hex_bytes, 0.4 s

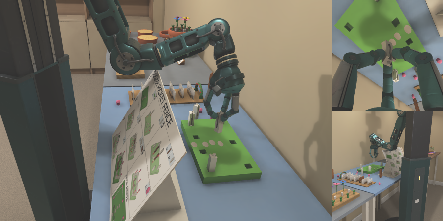R 187 402 664, 0 100 0, -51 -1 86, 15, tips 0 -14 151, 15 9 151, -14 8 152. Base. Camera 559, 3 51 86, 100 -5 0

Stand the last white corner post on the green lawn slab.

6B74079877FF7FFB54FF4800800800800800800800800800800800800
